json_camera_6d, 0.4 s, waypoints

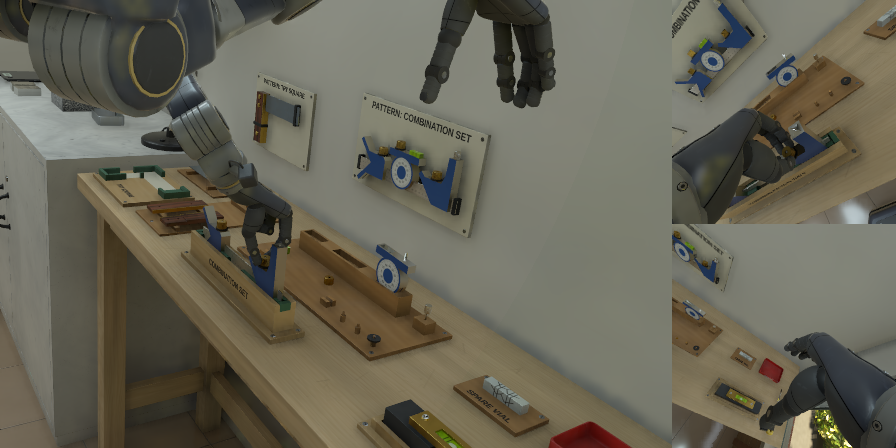R 138 -133 675, -12 93 34, 82 -10 56, 96, tips 15 -12 123, 21 106 124, 4 106 125, -13 107 122, -28 104 102. L -116 53 1082, -12 93 35, -83 10 -55, 9, tips 16 -35 124, 24 -59 125, 6 -58 125, -9 -40 59, -21 -39 54. Base. Camera 534, 12 -93 -34
{"right": {"position": [0.138, -0.133, 0.675], "rotation": [-0.558, -0.350, 0.753, 0.821, -0.100, 0.562], "gripper": 0.096, "thumb": [0.015, -0.012, 0.123], "index": [0.021, 0.106, 0.124], "middle": [0.004, 0.106, 0.125], "ring": [-0.013, 0.107, 0.122], "little": [-0.028, 0.104, 0.102]}, "left": {"position": [-0.116, 0.053, 1.082], "rotation": [0.546, 0.355, -0.759, -0.829, 0.097, -0.551], "gripper": 0.009, "thumb": [0.016, -0.035, 0.124], "index": [0.024, -0.059, 0.125], "middle": [0.006, -0.058, 0.125], "ring": [-0.009, -0.040, 0.059], "little": [-0.021, -0.039, 0.054]}, "base": [0.000, 0.000, 0.000]}

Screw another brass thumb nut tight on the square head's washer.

{"right": {"position": [0.138, -0.133, 0.675], "rotation": [-0.558, -0.348, 0.753, 0.821, -0.099, 0.562], "gripper": 0.096, "thumb": [0.015, -0.012, 0.123], "index": [0.021, 0.106, 0.124], "middle": [0.004, 0.106, 0.125], "ring": [-0.013, 0.107, 0.122], "little": [-0.028, 0.104, 0.102]}, "left": {"position": [-0.117, 0.052, 1.083], "rotation": [-0.109, 0.330, -0.938, -0.987, -0.145, 0.064], "gripper": 0.000, "thumb": [0.017, -0.054, 0.117], "index": [0.022, -0.049, 0.122], "middle": [0.006, -0.051, 0.121], "ring": [-0.010, -0.041, 0.057], "little": [-0.021, -0.041, 0.051]}, "base": [0.000, 0.000, 0.000]}
